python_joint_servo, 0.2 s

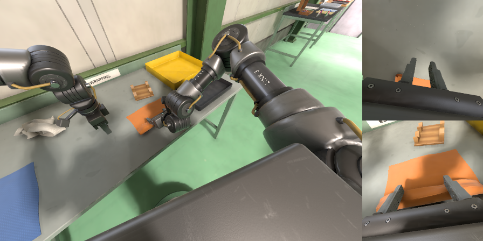R joints 100 14 -126 123 -43 -67 -16, 552 -62 44, 79 29 -53, 34 -94 0, 89. L joints 113 20 -117 104 -67 16 102, 519 164 86, 0 0 -100, 94 34 0, 29. Torso joints 634. Base. Head -22 52. Camera 120 -28 523, 57 -23 -79, -37 -93 0
right.servo_j([1.737, 0.240, -2.206, 2.155, -0.744, -1.167, -0.271])
right.gripper.move(0.089)
left.servo_j([1.970, 0.353, -2.042, 1.813, -1.163, 0.286, 1.781])
left.gripper.move(0.029)
torso.move(0.634)
base.move(0.000, 0.000, 0.000)
head.move(-0.380, 0.904)

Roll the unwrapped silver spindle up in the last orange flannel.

right.servo_j([1.727, 0.236, -2.211, 2.160, -0.748, -1.189, -0.268])
left.servo_j([1.970, 0.352, -2.043, 1.812, -1.163, 0.286, 1.780])
base.move(0.000, 0.000, -0.001)
